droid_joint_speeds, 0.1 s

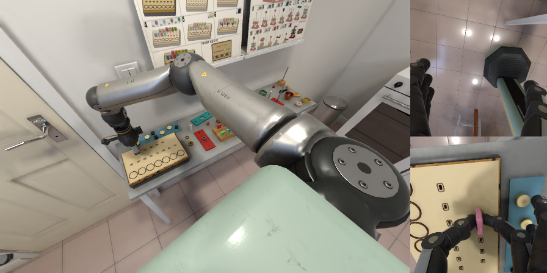R joints 94 4 -113 65 -70 10 159, 625 -32 77, 6 -1 -100, 99 -12 6, 1, tips 0 -10 144, 23 78 145, 0 10 146, -23 78 145. L joints -9 123 16 134 -69 26 -124, 368 366 260, 0 0 -100, 0 -100 0, 126, tips 0 76 145, 23 -74 147, 0 -74 147, -23 -74 147. Torso joints 739. Base. Head -37 51. Camera 116 -44 660, 50 -39 -77, -61 -80 0

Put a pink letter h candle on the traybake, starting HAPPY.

[-0.04, 0.00, -0.01, -0.01, 0.02, -0.02, 0.00, 0.99, 0.000, -0.036, 0.015, 0.000, 0.000, 0.000, 0.000, 0.062, 0.026, 0.000, 0.000, 0.000, 0.00, 0.00, 0.00, 0.00, 0.00, 0.00, 0.00, 0.00, 0.000, 0.000, 0.000, 0.000, 0.000, 0.000, 0.000, 0.000, 0.000, 0.000, 0.000, 0.000, 0.000, 0.000, 0.000, 0.00, 0.00, 0.00]
